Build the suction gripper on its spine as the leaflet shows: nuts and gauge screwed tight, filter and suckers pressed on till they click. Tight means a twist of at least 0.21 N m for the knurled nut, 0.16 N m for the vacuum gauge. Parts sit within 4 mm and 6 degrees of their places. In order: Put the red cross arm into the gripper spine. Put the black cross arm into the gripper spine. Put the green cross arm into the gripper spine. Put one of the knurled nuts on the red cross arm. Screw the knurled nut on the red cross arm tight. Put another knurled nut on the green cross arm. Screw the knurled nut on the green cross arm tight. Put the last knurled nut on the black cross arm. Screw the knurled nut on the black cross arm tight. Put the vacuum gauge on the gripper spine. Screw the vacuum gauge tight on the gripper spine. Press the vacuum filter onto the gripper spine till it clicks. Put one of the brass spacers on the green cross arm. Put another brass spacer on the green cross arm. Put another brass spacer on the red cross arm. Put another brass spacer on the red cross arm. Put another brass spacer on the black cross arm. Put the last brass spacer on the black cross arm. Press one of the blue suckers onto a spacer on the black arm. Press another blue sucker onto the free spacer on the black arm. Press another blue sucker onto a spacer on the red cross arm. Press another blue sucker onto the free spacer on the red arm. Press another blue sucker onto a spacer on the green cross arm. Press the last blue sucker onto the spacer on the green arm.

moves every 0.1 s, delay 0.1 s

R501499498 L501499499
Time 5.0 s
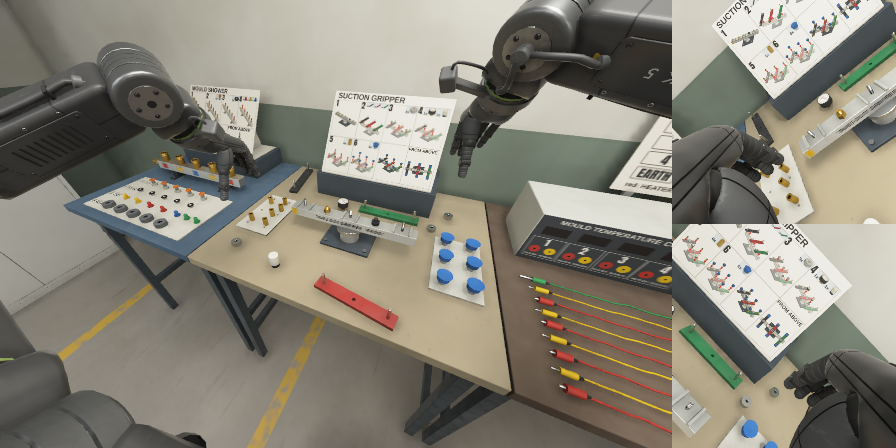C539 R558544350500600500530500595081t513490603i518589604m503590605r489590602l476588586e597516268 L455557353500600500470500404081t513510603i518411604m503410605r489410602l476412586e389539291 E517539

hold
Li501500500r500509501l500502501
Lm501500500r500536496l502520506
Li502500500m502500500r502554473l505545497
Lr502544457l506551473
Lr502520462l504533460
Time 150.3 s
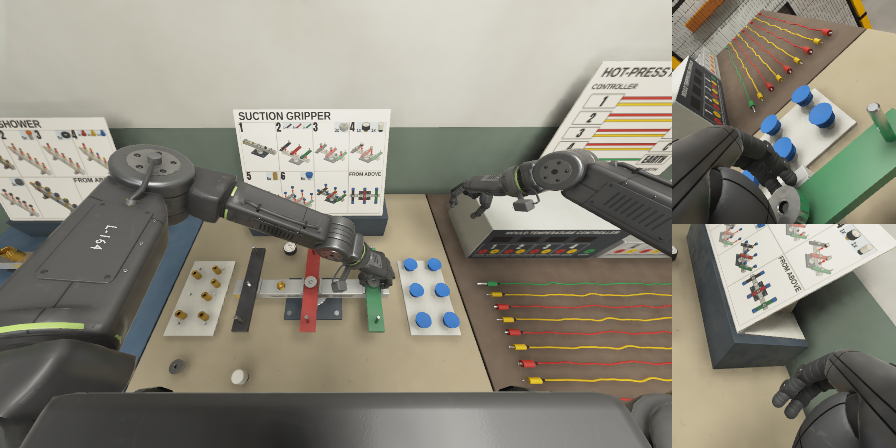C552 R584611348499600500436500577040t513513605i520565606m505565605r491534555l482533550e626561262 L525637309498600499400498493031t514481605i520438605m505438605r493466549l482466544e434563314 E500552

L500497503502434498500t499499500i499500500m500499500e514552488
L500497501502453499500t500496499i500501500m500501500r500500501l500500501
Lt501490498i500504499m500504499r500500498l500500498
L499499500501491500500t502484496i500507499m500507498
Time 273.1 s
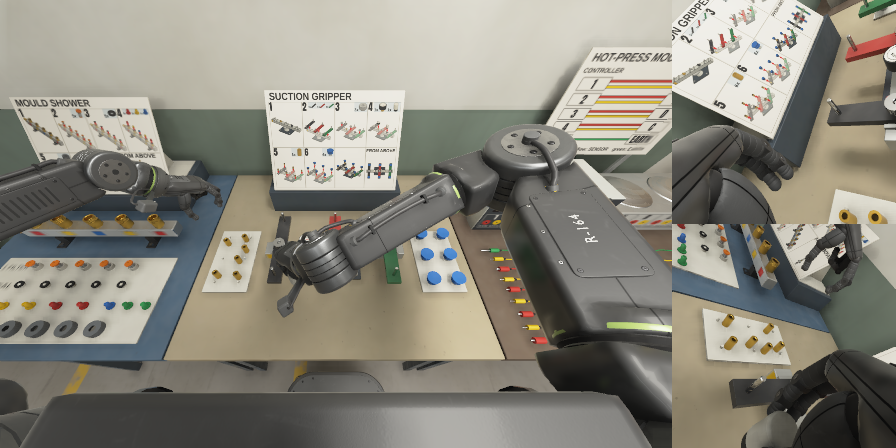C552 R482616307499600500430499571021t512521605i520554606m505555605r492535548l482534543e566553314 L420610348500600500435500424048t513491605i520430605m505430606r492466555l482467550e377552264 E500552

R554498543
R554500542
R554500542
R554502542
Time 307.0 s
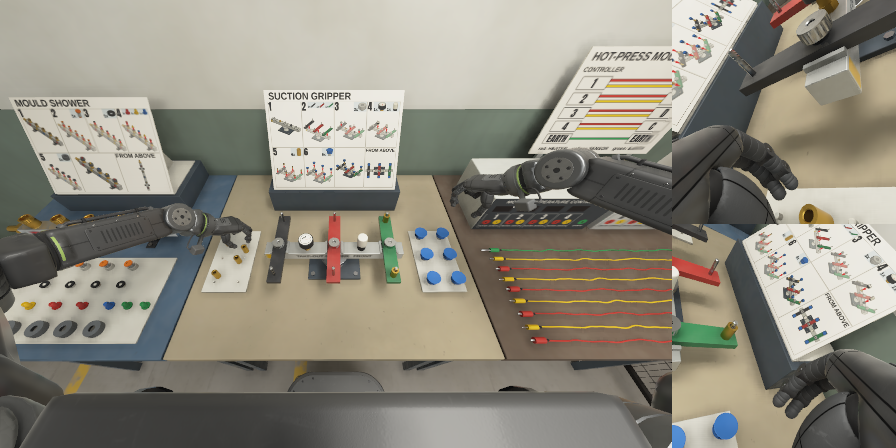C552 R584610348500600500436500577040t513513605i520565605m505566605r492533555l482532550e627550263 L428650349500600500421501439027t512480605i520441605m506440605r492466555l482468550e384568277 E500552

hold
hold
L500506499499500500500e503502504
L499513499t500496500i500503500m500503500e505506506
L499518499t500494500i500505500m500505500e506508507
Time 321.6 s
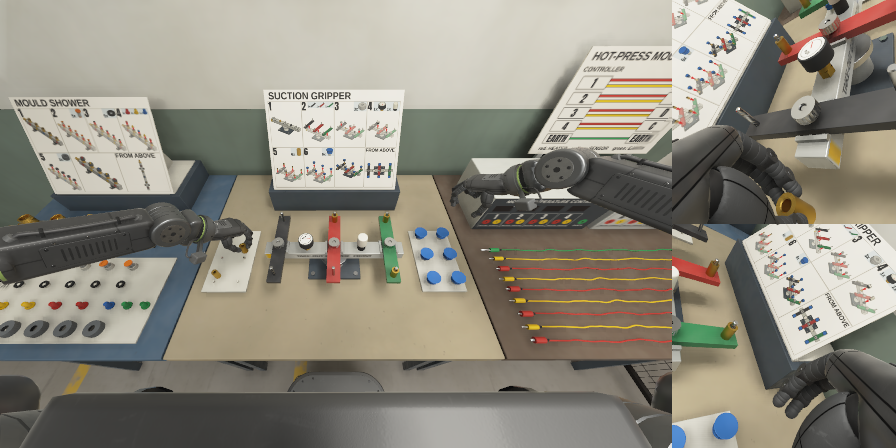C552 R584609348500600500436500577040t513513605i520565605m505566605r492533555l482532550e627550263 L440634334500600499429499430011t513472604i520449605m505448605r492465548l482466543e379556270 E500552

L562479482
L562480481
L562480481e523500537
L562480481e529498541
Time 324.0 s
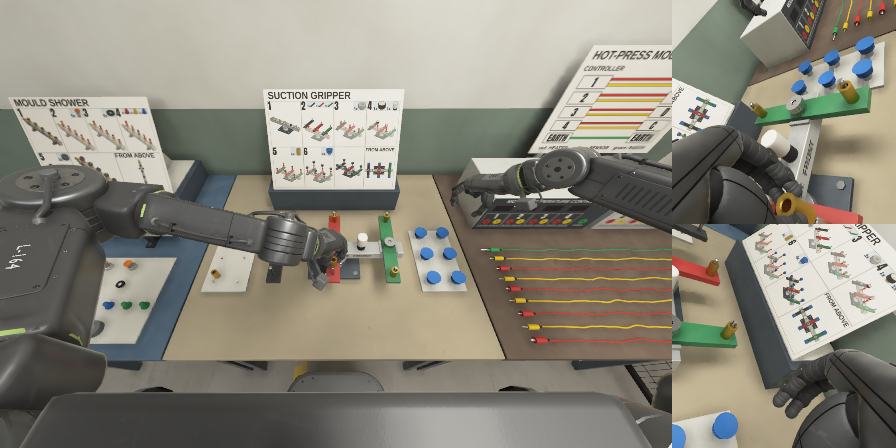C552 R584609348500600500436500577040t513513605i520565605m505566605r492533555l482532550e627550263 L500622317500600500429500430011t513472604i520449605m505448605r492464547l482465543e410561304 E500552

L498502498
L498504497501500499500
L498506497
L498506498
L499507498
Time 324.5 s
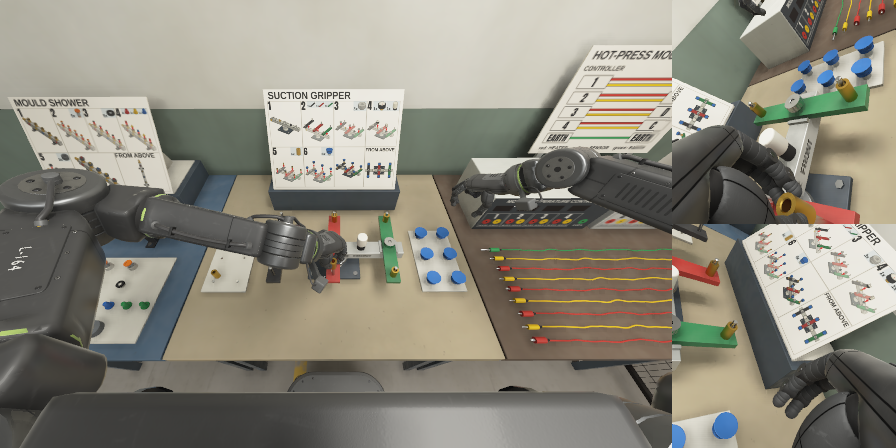C552 R584609348500600500436500577040t513513605i520565605m505566605r492533555l482532550e627550263 L500623316501600501429501430011t513472604i520449605m505448605r492464547l482465543e409562304 E500552

L499507499
L499507499
L499507499
L499507499
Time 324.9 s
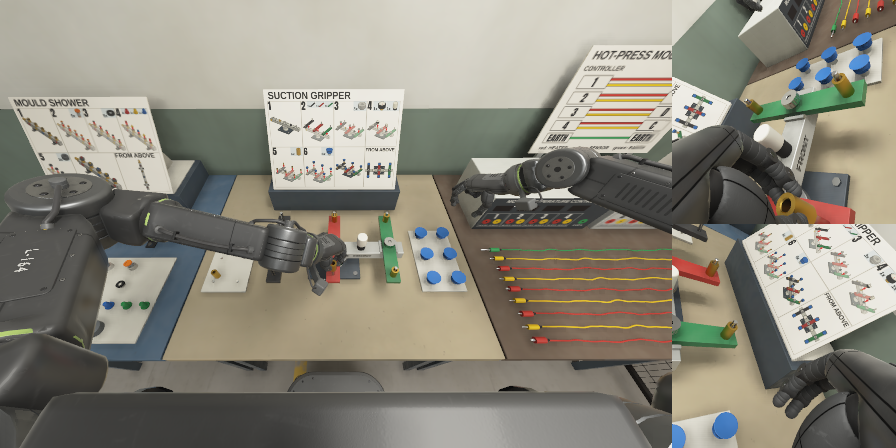C552 R584609348500600500436500577040t513513605i520565605m505566605r492533555l482532550e627550263 L500626316501600501429501430011t513472604i520449605m505448605r492464547l482465543e409564304 E500552

L499507499
L499507499
L499507499
L499507499
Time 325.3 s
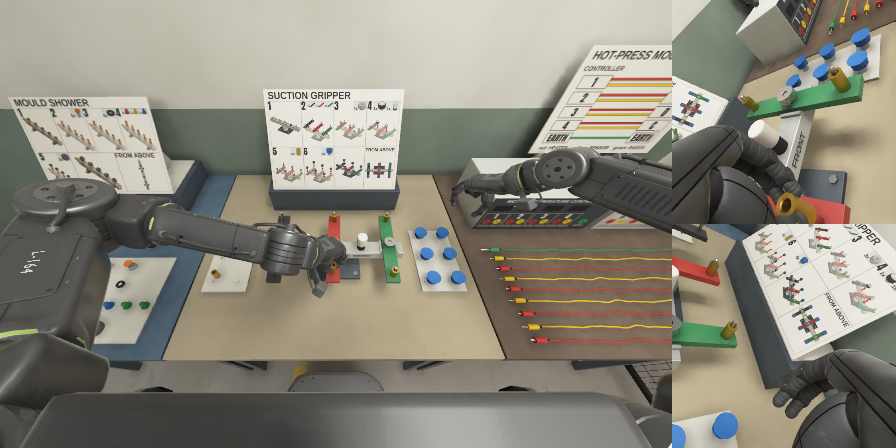C552 R584609348500600500436500577040t513513605i520565605m505566605r492533555l482532550e627550263 L500628316501600501429501430011t513472604i520449605m505448605r492464547l482465543e409566304 E500552

L499507499
L499507499
L499507499
L499506499e501502500
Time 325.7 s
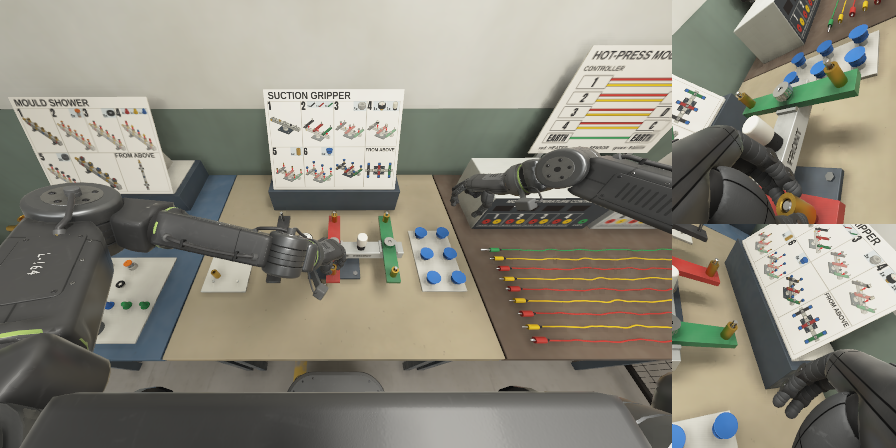C552 R584609348500600500436500577040t513513605i520565605m505566605r492533555l482532550e627550263 L500631316501600501429501430011t513472604i520449605m505448605r492464547l482465543e410568303 E500552

L499506499e501502500
L499507499e501503500
L499507499e501504500
L499505499e501503500
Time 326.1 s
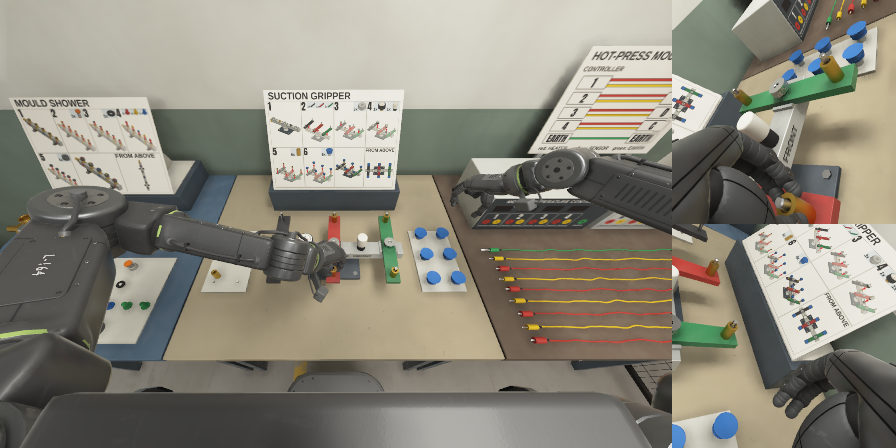C552 R584609348500600500436500577040t513513605i520565605m505566605r492533555l482532550e627550263 L500633316501600501429501430011t513472604i520449605m505448605r492464547l482465543e410569303 E500552

Le500501500
L499499499
hold
hold
hold
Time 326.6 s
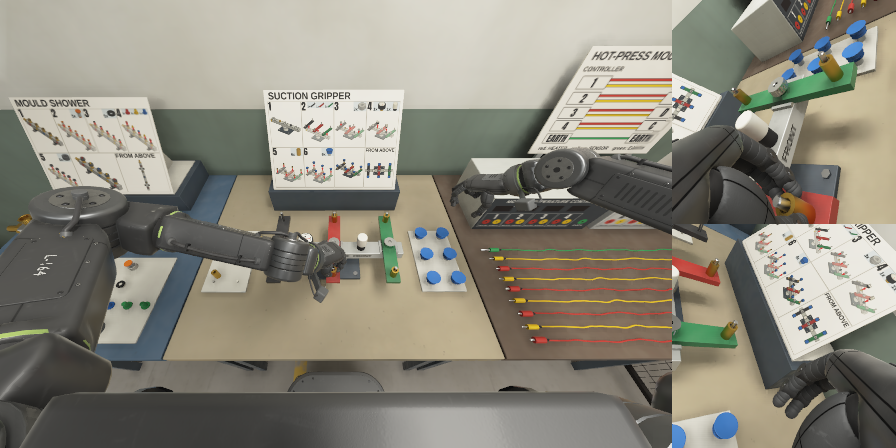C552 R584609348500600500436500577040t513513605i520565605m505566605r492533555l482532550e627550263 L500634316501600501429501430011t513472604i520450605m505448605r492464547l482465543e410569303 E500552

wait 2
Lt500493498i500503499m500504499
L499499499t500499500i500501500m500501500
Lt500501500i500499500m500499500
Lt500501500i500498500m500498500
Lt500502500i500498500
L499498499t500499500i500501500m500501500
L499492499t500504500i500495500m500496500
L498484500t500505500i500494500m500495500r500501504l501502502
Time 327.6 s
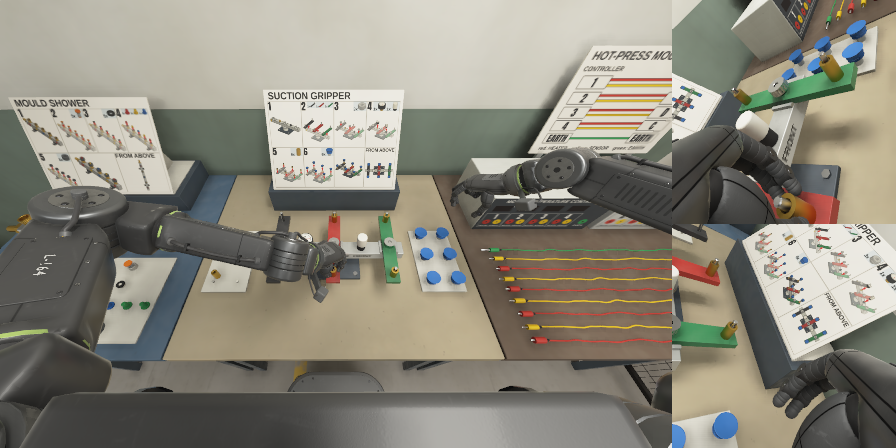C552 R584609348500600500436500577040t513513605i520565605m505566605r492533555l482532550e627550263 L500633316501600501429501430015t513475604i520448605m506446605r492464547l482465543e410569303 E500552

L493475502t500505500i500494500r500501503l500501504
L484470505t500503500
L468475512r500502503l500500502
L453485519t500501500i500499500r500502503l500500503
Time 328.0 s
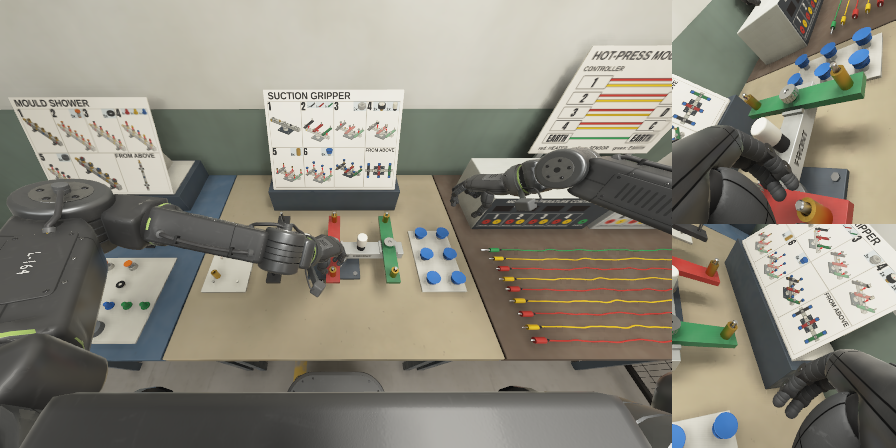C552 R584609348499600500436500577040t513513605i520565605m505566605r492533555l482532550e627550263 L498627317501600501429501430026t513480604i520442605m506441605r492465550l482466546e407565303 E500552

L442496524e455482464
L437503526r500500502e459484462
L436507526l500500501
L436509526r500499502l501501501
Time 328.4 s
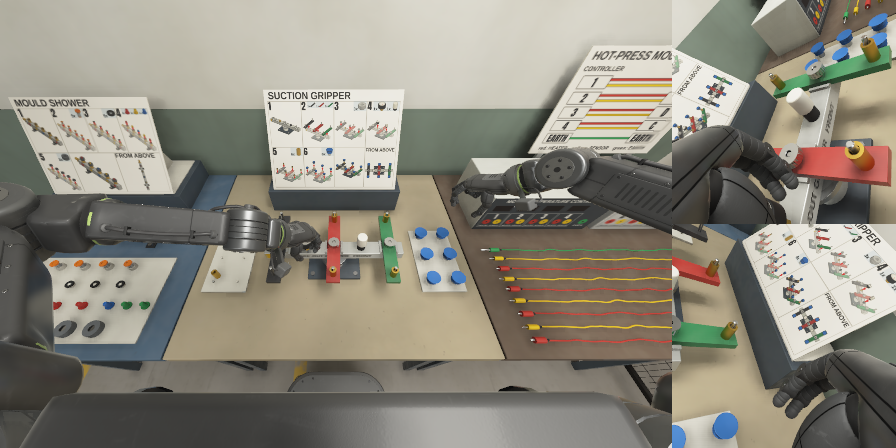C552 R584609348500600500436500577040t513513605i520565605m505566605r492533555l482532550e627550263 L482624325501600501429501430027t512480604i520441605m506441605r492467554l482467549e394558292 E500552

L436510526
L436510526
L436510527
L436510527
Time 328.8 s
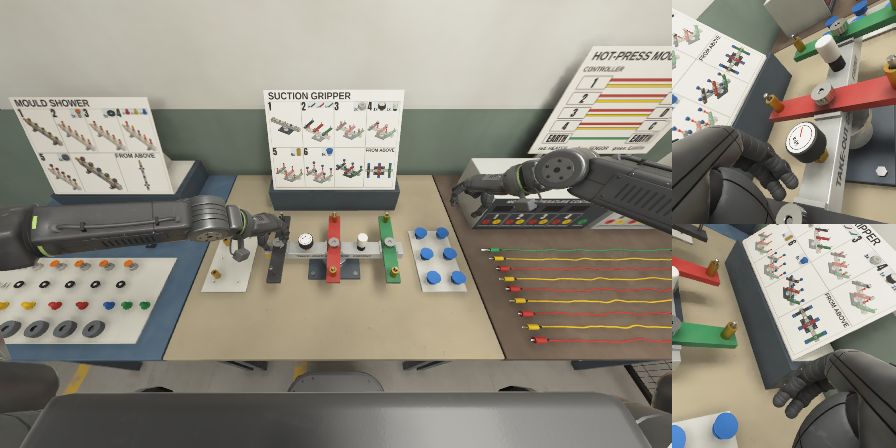C552 R584609348500600500436500577040t513513605i520565605m505566605r492533555l482532550e627550263 L461627334501600501429501430027t512480604i520441605m506441605r492466555l482467550e384556280 E500552

L436510527
L437510527500499501500
L437512526
L438514525e500510500
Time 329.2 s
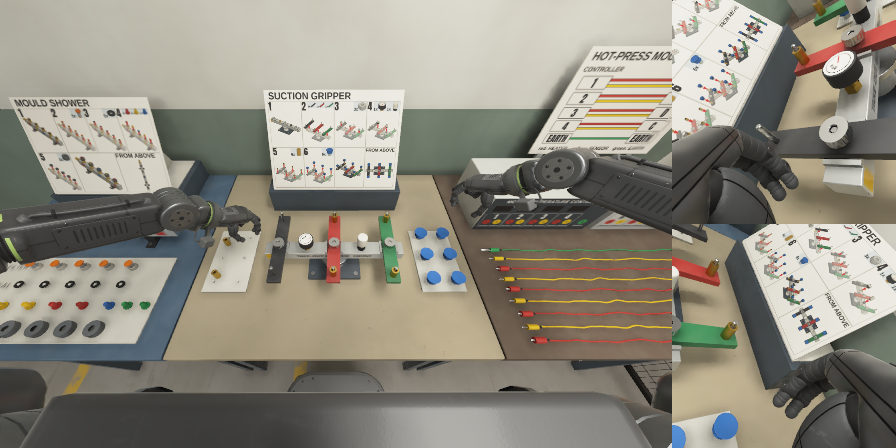C552 R584609348500600500436500577040t513513605i520565605m505566605r492533555l482532550e627550263 L440631343501600500429501429027t512480604i520441605m506441605r492466555l482467550e381555274 E500552

L441520524e503513505
L446526522
L457532517
L470535512
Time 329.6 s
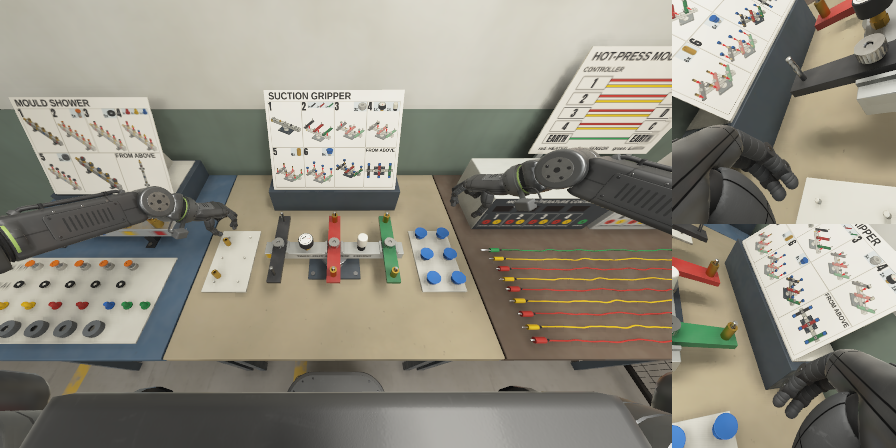C552 R584609348500600500436500577040t513513605i520565605m505566605r492533555l482532550e627550263 L420637352501600500430500429027t512480604i520441605m506441605r492466555l482467550e381559274 E500552

L483532506
L493526502
L498516500
hold
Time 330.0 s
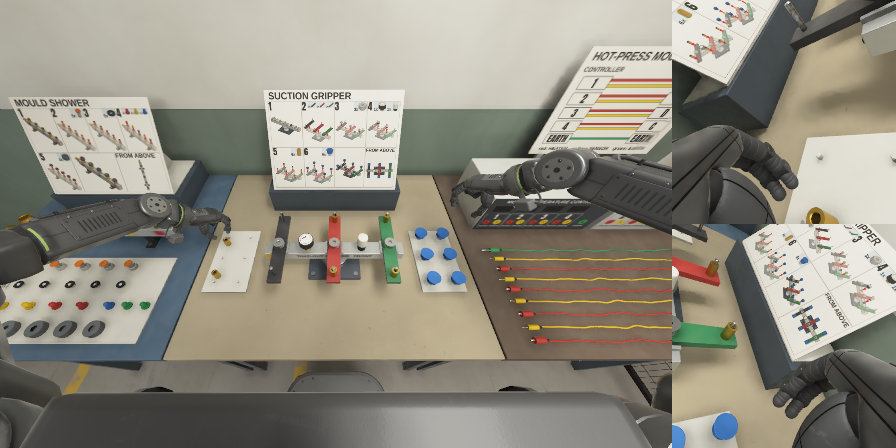C552 R584609348500600500436500577040t513513605i520565605m505566605r492533555l482532550e627550263 L412648355501600500429501429027t512480604i520441605m506441605r492466555l482467550e384566277 E500552

hold
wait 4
L501499499
L502499499
hold
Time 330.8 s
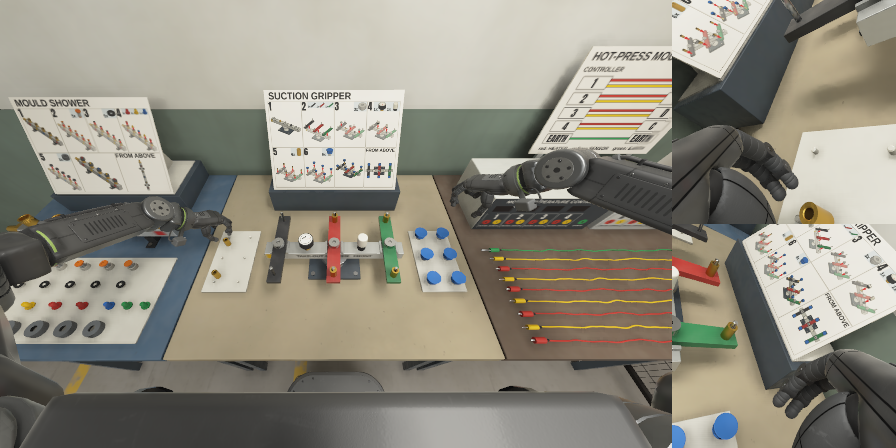C552 R584609348500600500436500577040t513513605i520565605m505566605r492533555l482532550e627550263 L411650355500600500430500429027t512480604i520441605m506441605r492466555l482467550e384567278 E500552

hold
hold
L500507499499501500500
L500514499t500498500i500503500m500503500
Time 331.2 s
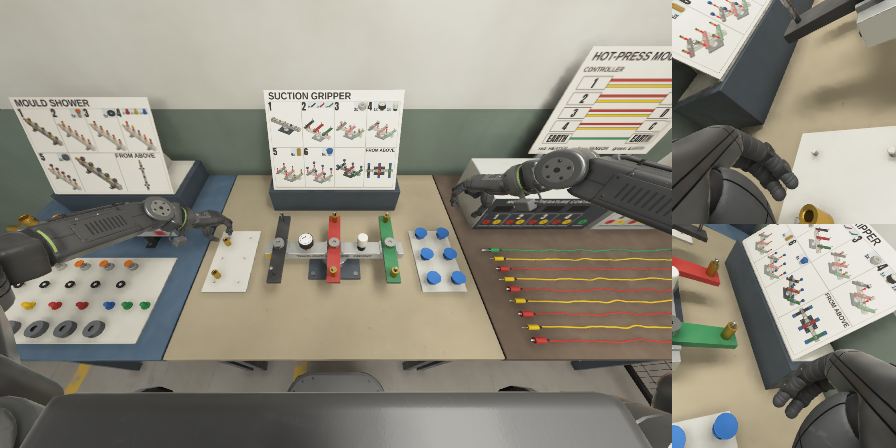C552 R584609348500600500436500577040t513513605i520565605m505566605r492533555l482532550e627550263 L412650355500600500430500429027t512480604i520441605m506441605r492466555l482467550e384567278 E500552

L500519499t500496500i500505500m500505500
L500519499t500496500m500505500
L500513499t500496500i500505500m500505500
Lt500496500i500505500m500505500
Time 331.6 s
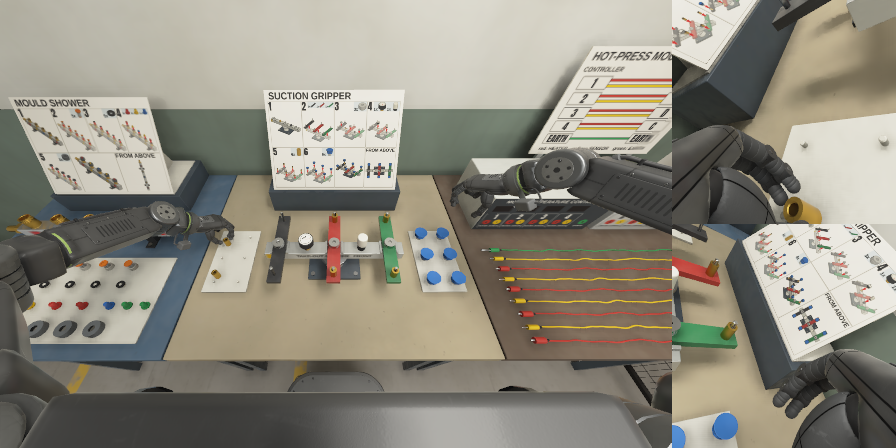C552 R584609348500600500436500577040t513513605i520565605m505566605r492533555l482532550e627550263 L412656355501600499429500430019t513477604i520445605m506446605r492466555l482467550e386571279 E500552

Li500505500m500505500
Li500505500m500501500
Li499501499m500502499
Lt501492498i499503499m499504498r500500499
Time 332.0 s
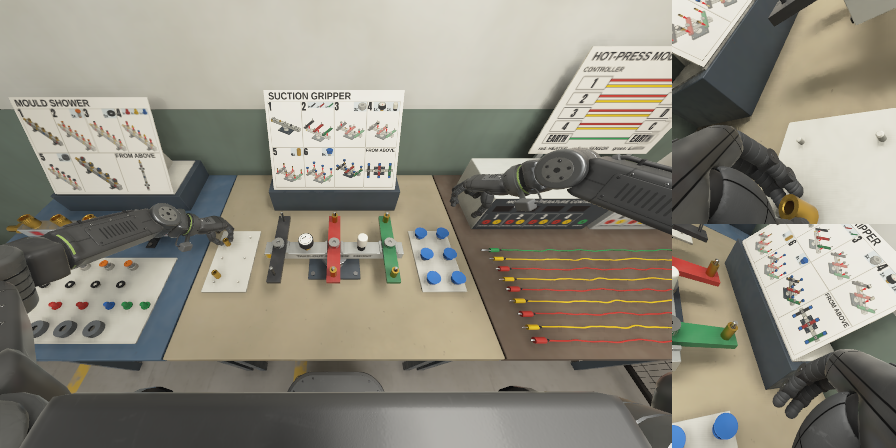C552 R584609348500600500436500577040t513513605i520565605m505566605r492533555l482532550e627550263 L412657355500600499429500430013t513475605i521450606m506449606r492466555l482467550e386572280 E500552

Lt501488496i499504498m499505497r500500497l500500498
Lt501489497m500505498
Li499505498m500505498l501500498
Lr500500498l501500498
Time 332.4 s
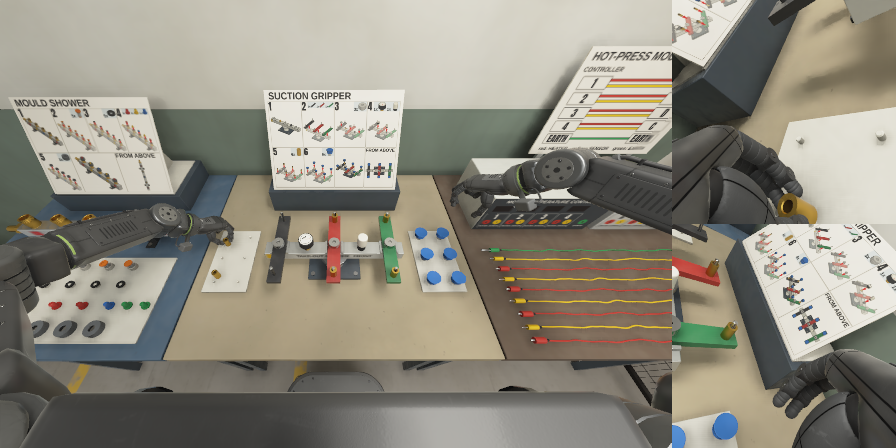C552 R584609348500600500436500577040t513513605i520565605m505566605r492533555l482532550e627550263 L412657355500600499429500430011t513473604i520450605m505450605r492466553l482467548e386572280 E500552

L501495499r500500498
L501487499i499505499r500500498l500500498
L505477500e496483500
L512467501t500490497r500500498l500500498
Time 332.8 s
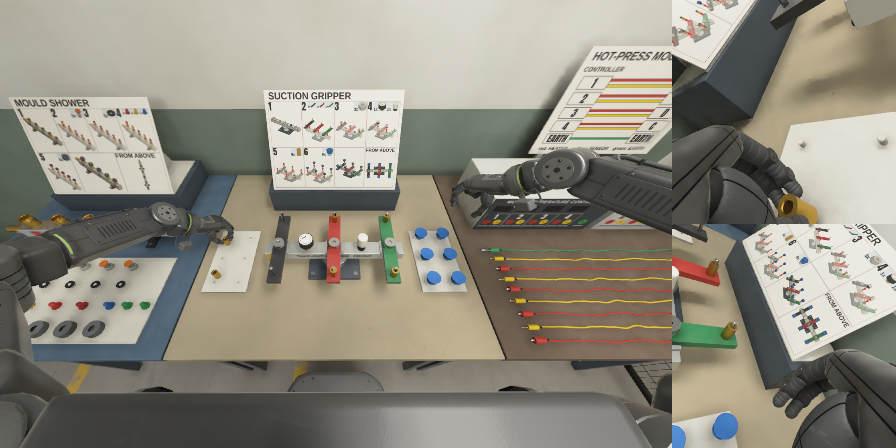C552 R584609348500600500436500577040t513513605i520565605m505566605r492533555l482532550e627550263 L412655355500600499429500430011t513474604i520450605m505450605r492467551l483467546e386571279 E500552

L524460502
L537456503t500489497i499506498m500506498r499499498l500499499
L547455505t501487496l500499499
L554456506t501486495i499507497m500507497e508471516
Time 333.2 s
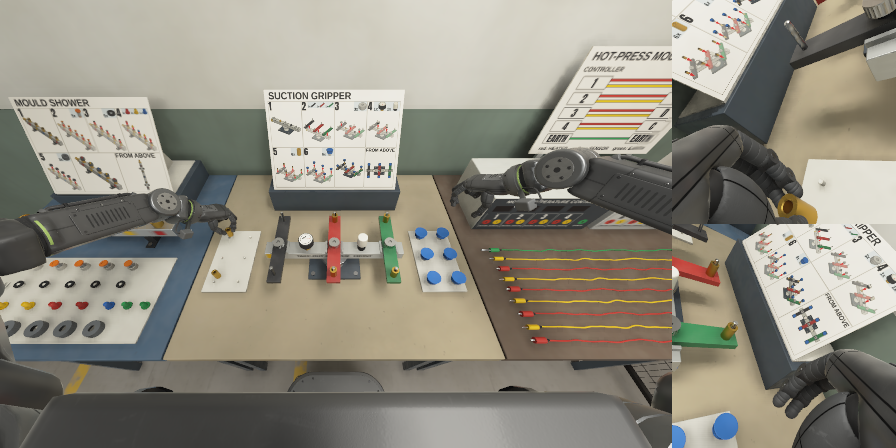C552 R584609348500600500436500577040t513513605i520565605m505566605r492533555l482532550e627550263 L421642356500600500429500430011t512473604i520450605m505450605r492466549l482467544e385563279 E500552

Re499499502 L557458506500501500500r500499499l500499499e513470520
L558460506m500508497
L558461506i498506498r500499499
L559463506500500500500e521481524
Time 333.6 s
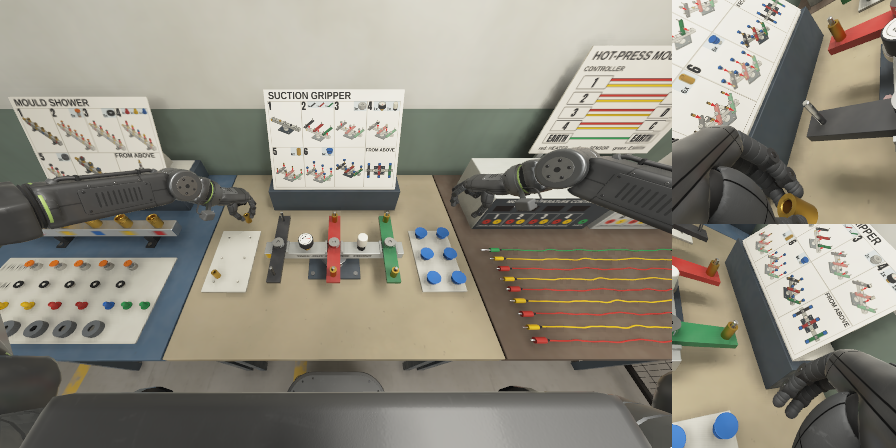C552 R584609347500600500436500577040t513513605i520565605m505566605r492533555l482532550e627550263 L439628359500600500428500430010t512473604i521451605m506450605r492465548l482466543e388553285 E500552

L557469506
L552479505
L540492503t502491498i499505499m499506498r500499499l500499500
L525504502m499506497
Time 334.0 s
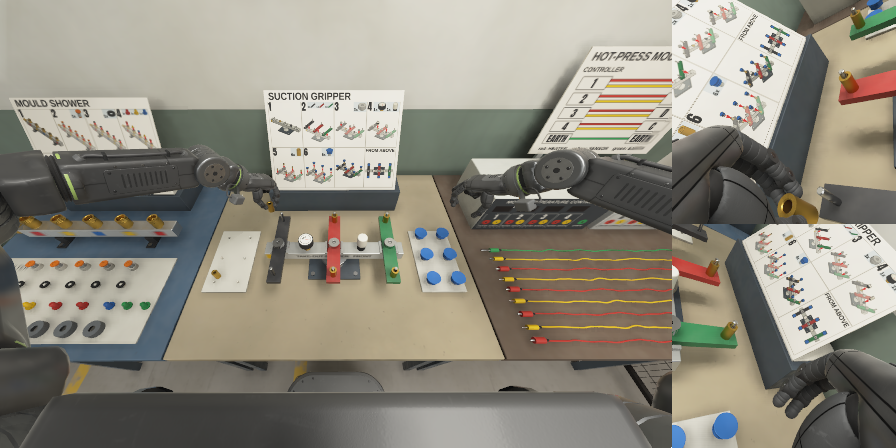C552 R584610347500600500436500577040t513513605i520565605m505566605r492533555l482532550e627550263 L458620361499600499429499430011t512473604i520450605m506449606r492465547l482466543e395547292 E500552

L512509500
L504508499i499505498
hold
hold
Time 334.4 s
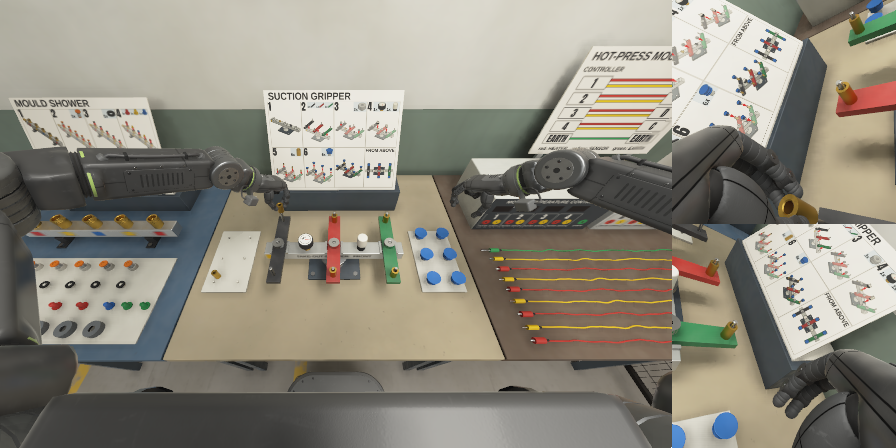C552 R584610347500600500436500577040t513513605i520565605m505566605r492533555l482532550e627550263 L462622361500600499429499430011t513474604i520450605m505450605r492464547l482465543e398547296 E500552

hold
L499500499
L498502499
L498504499
L498505499
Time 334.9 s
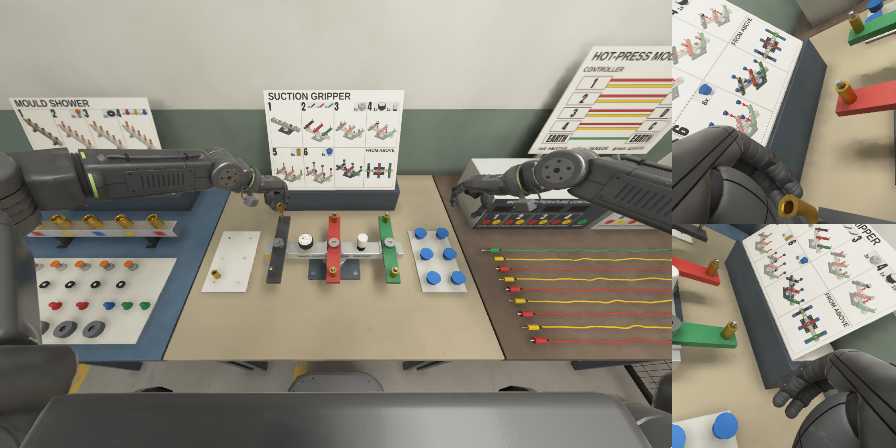C552 R584610347500600500436500577040t513513605i520565605m505566605r492533555l482532550e627550263 L462622362500600500429500430011t513474604i520450605m505450605r492464547l482465543e398548296 E500552

L499506499
L499507499
L500507498
L500507498
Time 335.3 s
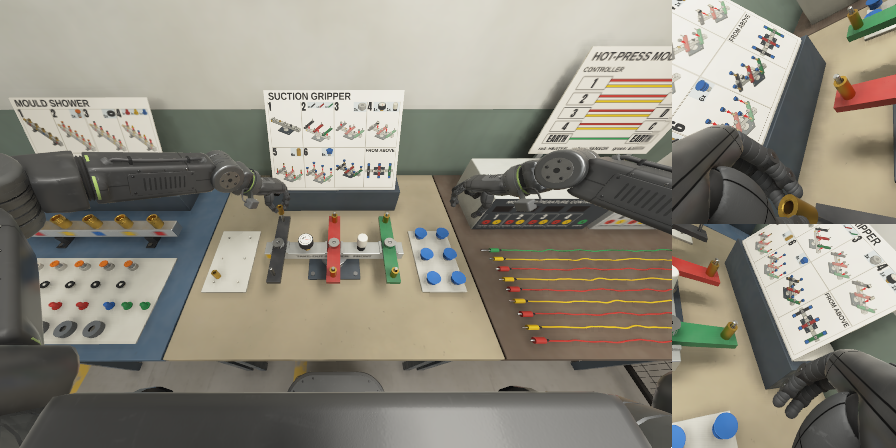C552 R584610347500600500436500577040t513513605i520565605m505566605r492533555l482532550e627550263 L462624362500600500429500430011t513474604i520450605m505450605r492464547l482465543e399549296 E500552

L500506499
L499506499t500489497m500504499
L499507499
L499507499
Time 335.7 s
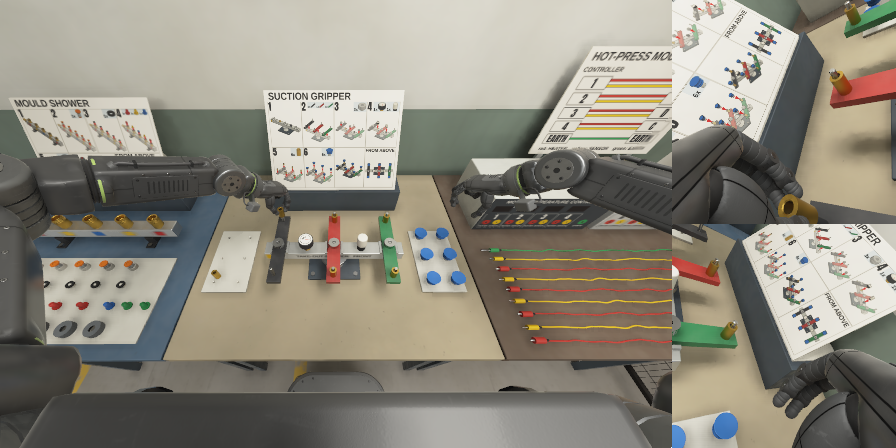C552 R584610347500600500436500577040t513513605i520565605m505566605r492533555l482532550e627550263 L462627362500600500429500430011t513474604i520450605m505450605r492464547l482465543e399550297 E500552

L500507499e504500503
L500506499t501490497m500506497e504500503
L500506498
L500507498
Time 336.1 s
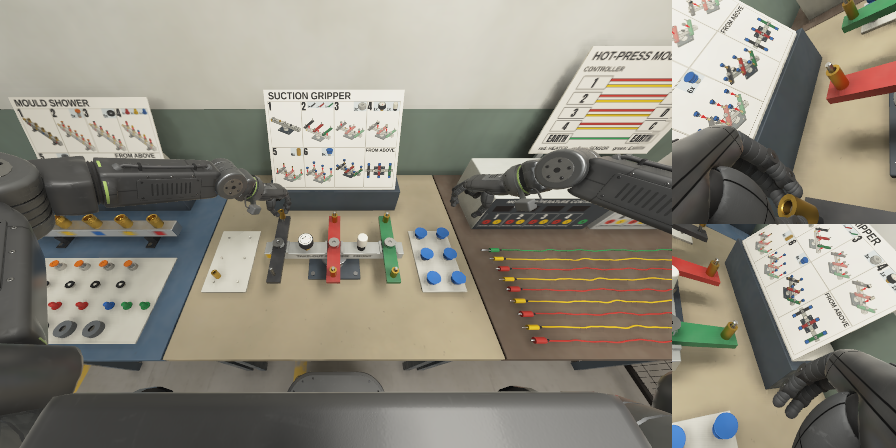C552 R584609347500600500436500577040t513513605i520565605m505566605r492533555l482532550e627549263 L462629362500600500429500430011t512473604i520450605m505450606r492464547l482465543e400550298 E500552

L499507498
L499507499
L499507499
L500507499
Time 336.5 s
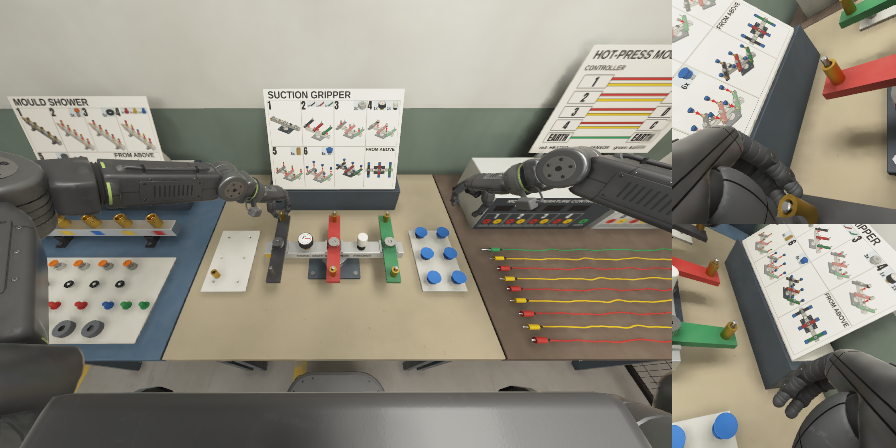C552 R584609347500600500436500577040t513513605i520565605m505566605r492533555l482532550e627549263 L462631362500600500429499430011t512474604i520450605m506450605r492464547l482465543e400551298 E500552

L500506499
L500504499
hold
Lt502488497
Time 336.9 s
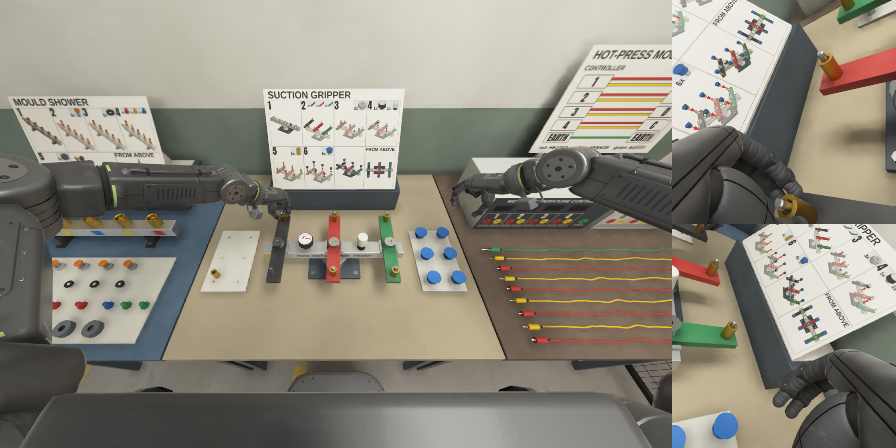C552 R584609347500600500436500577040t513513605i520565605m505566605r492533555l482532550e627549263 L462633362500600500429500430011t512474604i520451605m506450605r492464547l482465543e401552298 E500552

Lt502486495i499505498m499506497
L499500499t502485495i499506498m499507497
hold
hold
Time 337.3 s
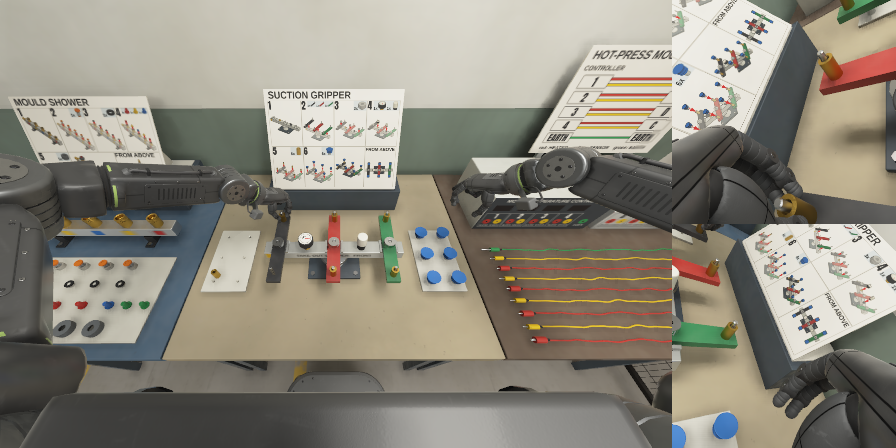C552 R584609348500600500436500577040t513513605i520565605m505566605r492533555l482532550e627549263 L462633362500600500429500430010t512473604i520451605m505450605r492464547l482465543e401552299 E500552

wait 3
L500499498t501490497i499504499m500504498
Lt500498500i500501500m500501500
Lt500501500i500499500m500499500
Lt500502500i500499500m500499500
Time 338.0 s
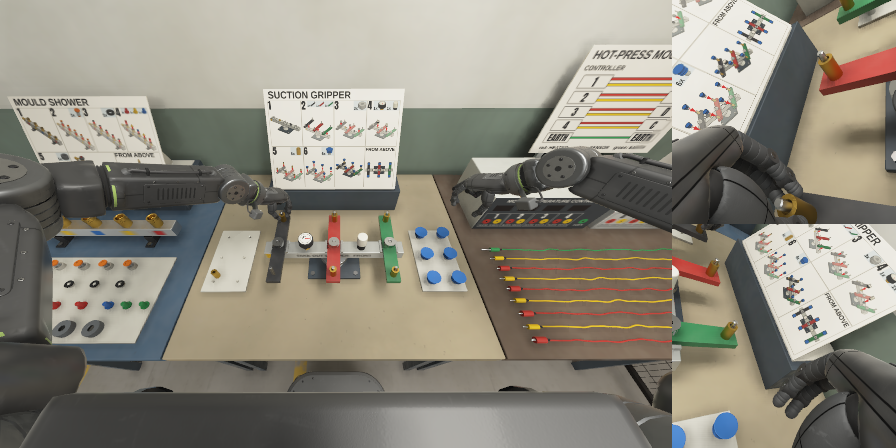C552 R584609348500600500436500577040t513513605i520565605m505566605r492533555l482532550e627549263 L462633362500600500429500430011t512474604i520450605m505450605r492464547l482465543e401552298 E500552

Lt500502500i500498500m500498500
L499498499t500499500i500501500m500501500
L499492499t500503500i500497500m500497500
L499484498t500505500i500493500m500493500r500500501l500500502
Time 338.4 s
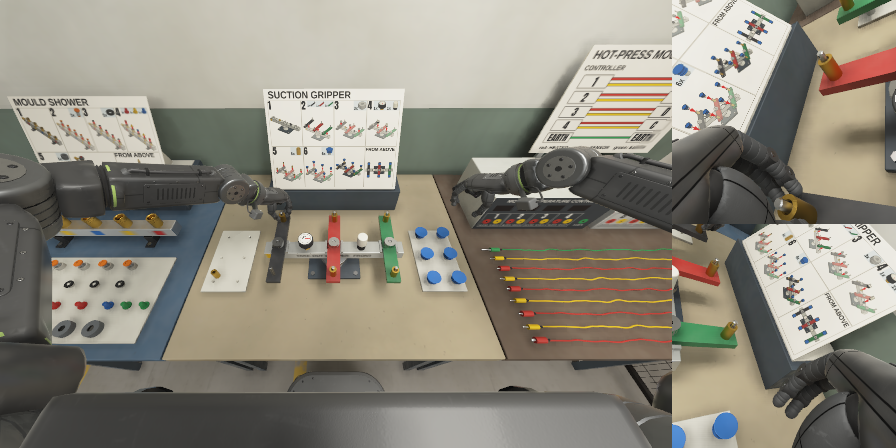C552 R584609347500600500436500577040t513513605i520565605m505566605r492533555l482532550e627549263 L462633362500600500429499430015t512476604i520449605m505448605r492464547l482465543e401552298 E500552

L496473496t501505500r500502505l500502504
L490467491i500495500r500501504l501503504
L475474481r500503504l501502504
L461487471r500501504l500500502
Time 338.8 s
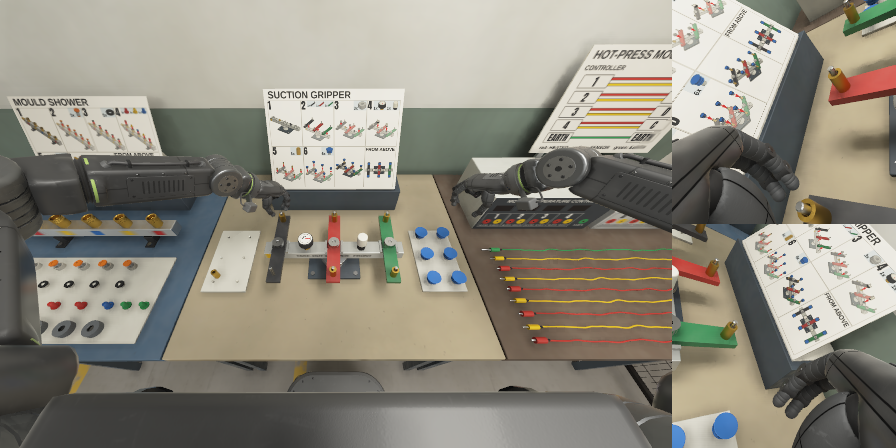C552 R584609347499600500436500577040t513513605i520565605m505566605r492533555l482532550e627549263 L460624360500600500429500430027t513481604i520442605m505441605r492465551l482467547e398549296 E500552

L451503464r500500504l500500502
L446514461500500500500
L446521460
L447524460r500500501l500500501
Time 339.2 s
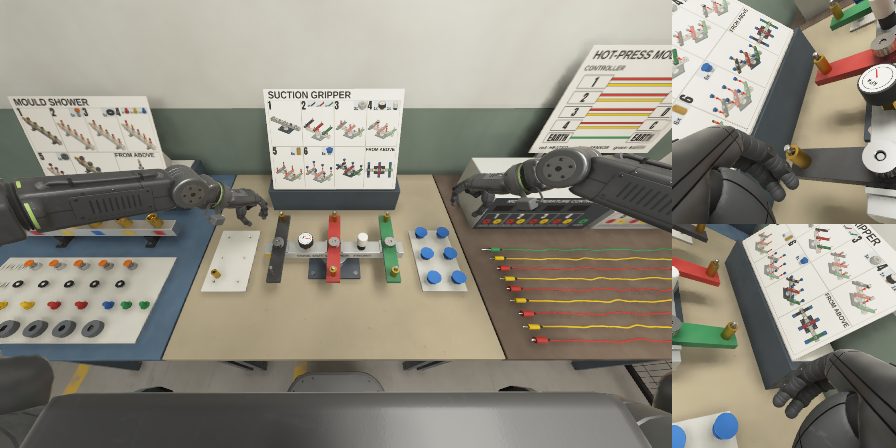C552 R584609348500600500436500577040t513513605i520565605m505566605r492533555l482532550e627549263 L444625350500600501429500430027t513481604i520441605m505441605r492466555l482467549e386550283 E500552

L448526461
L448526462
L449528463
L452530464
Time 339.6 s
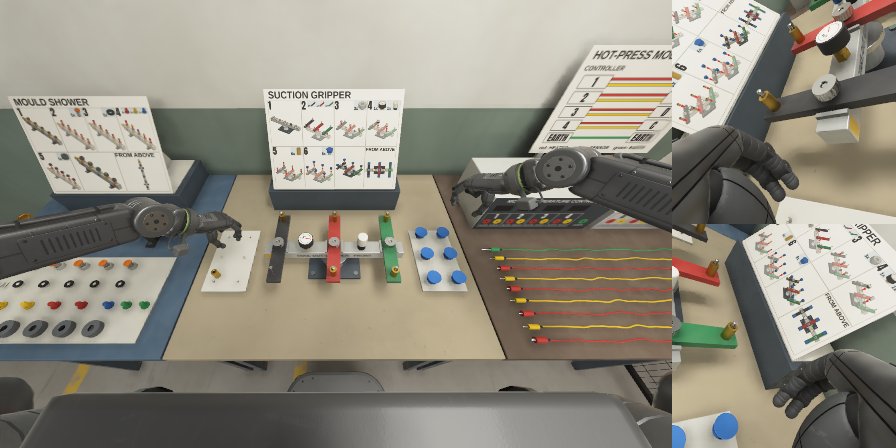C552 R584609348500600500436500577040t513513605i520565605m505566605r492533555l482532550e627549263 L427634337500600501429500430027t513481604i520441605m505441605r492466556l482467550e377555266 E500552

L459531470
L468530476
L480527485
L489523491
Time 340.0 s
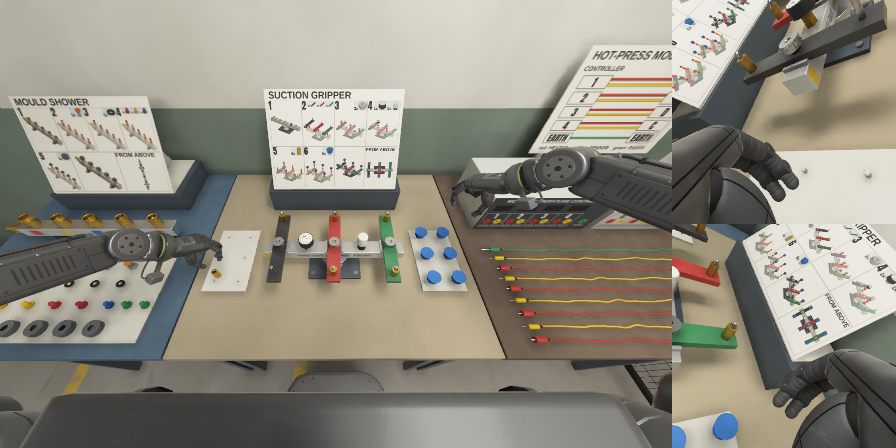C552 R584609348500600500436500577040t513513605i520565605m505566605r492533555l482532550e627549264 L414644328500600500429500430027t513481604i520441605m505441605r492466556l482467550e374558256 E500552

L496515496500499500500
hold
hold
hold
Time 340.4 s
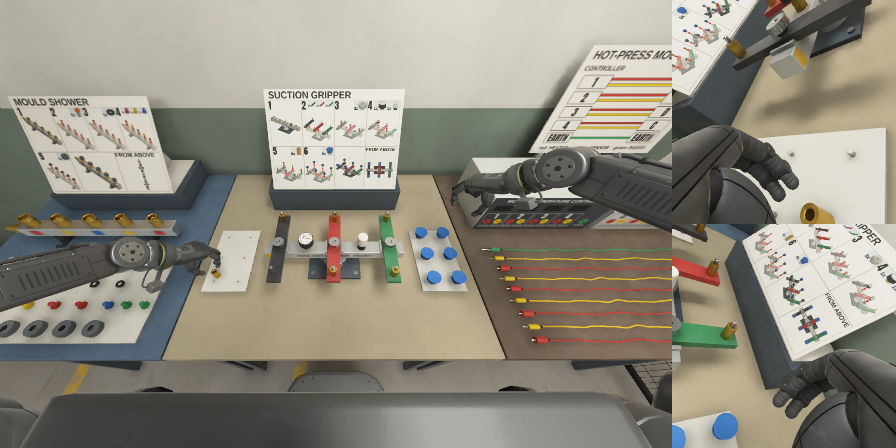C552 R584609348500600500436500577040t513513605i520565605m505566605r492533555l482532550e627549263 L412649326500600500429500429027t513481604i520441605m505441605r492466556l482467550e374560256 E500552

L500499499
hold
L500503500
L501511500500501500500
L502518500t500495500i499505500m500505500
L501521500
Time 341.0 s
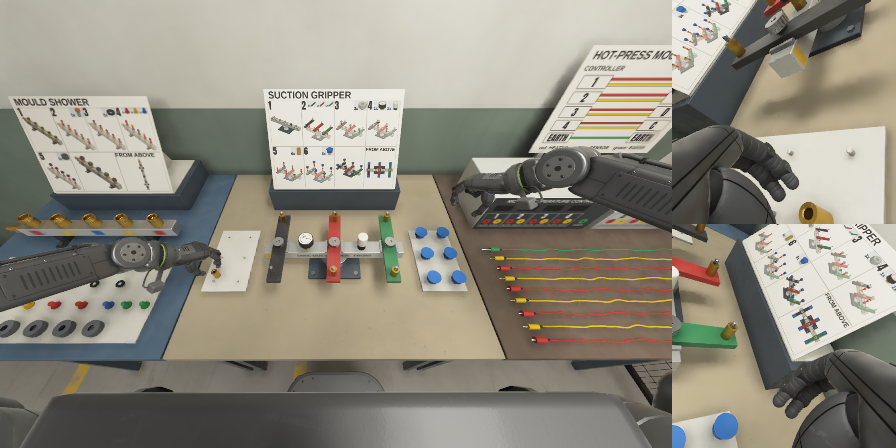C552 R584609348500600500436500577040t513513605i520565605m505566605r492533555l482532550e627549263 L412650326500600500429500429027t513481604i520441605m505441605r492466556l482467550e375560257 E500552

L501517499t500495500i500505500m500505500
L500510499t500496500i500505500m500505500
Lt500496500i500505500m500505500
Lt500496500i500505500m500505500
